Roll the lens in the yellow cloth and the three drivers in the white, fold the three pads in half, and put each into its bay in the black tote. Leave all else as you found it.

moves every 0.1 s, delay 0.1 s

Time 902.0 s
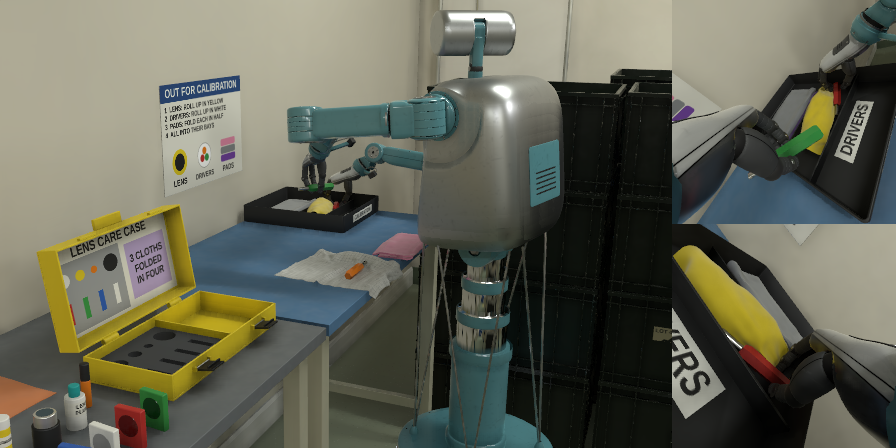C515 R501655895485598509402484510018t515530624i521563624m504564625e596610858 L487628834511599508560500420010t517465623i521439625m503439625e482566739

hold
R500502500 Lt501485495i500513496m500504499
R500501500
hold
R500500500
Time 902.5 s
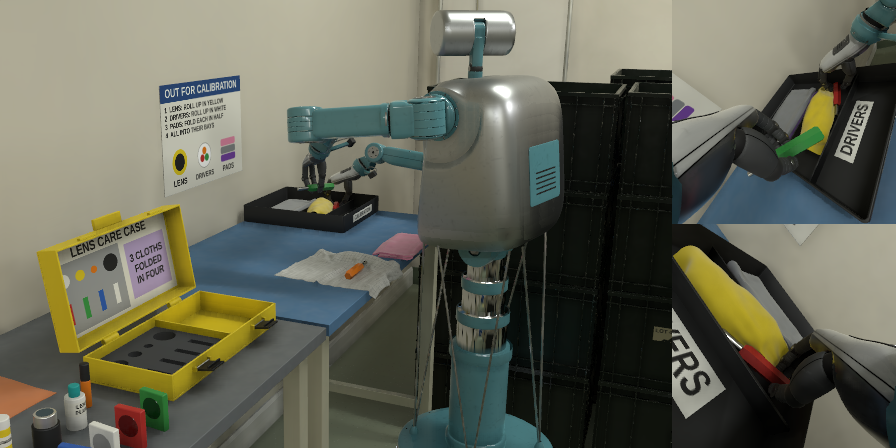C515 R502655895485598509402484510018t516531624i521563624m504564625e596610858 L487628834511599508560500420010t516465623i522440625m504439625e482566739

R501499500500500501500
Rt500508498i500497499 Lt502486496i499511496
R500498500t500506499m500498500
R500497500 Lt502487496m500503499
R500497500 Lt502488496i499510497
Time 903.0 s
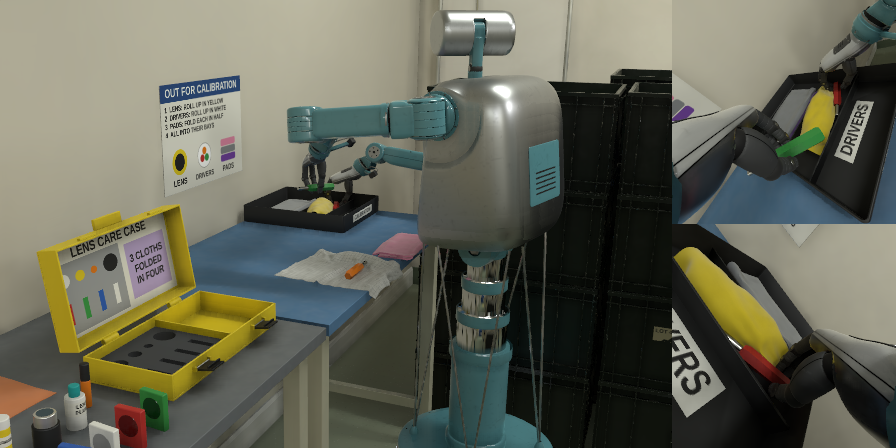C515 R502654895484598509402483510018t515531624i521563625m504564625e597611858 L487628834511599508560500420010t516465624i522440625m504440625e482566739

R500497500500500501500m500497499 Lt502489496i499509497
R500497500 Lm500502499
R501497500500501501500 Lt501490497
R501497499
R501497499500500501500
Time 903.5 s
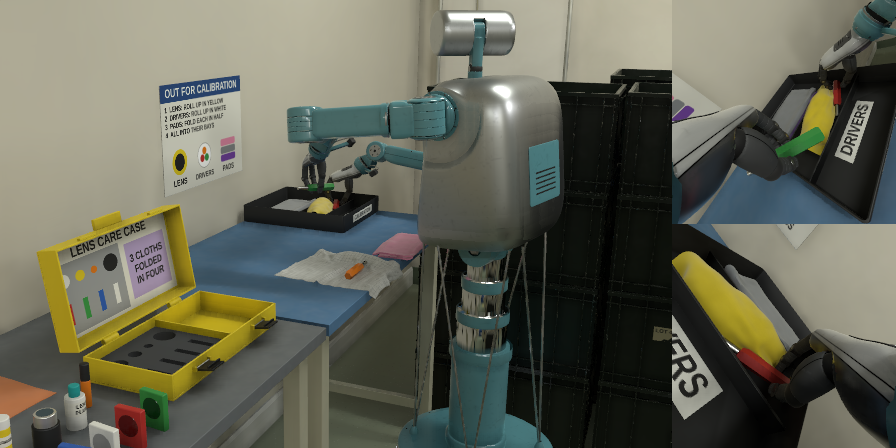C515 R502652895483598509402482511018t515531624i521563624m504564625e598611859 L487628834511599508560500420010t516465623i522440625m504439625e482566739

R500497500500500501500 Lt502489497m501503499
R500496500500501501500
R500496500
R501497500
R501497500500500501500
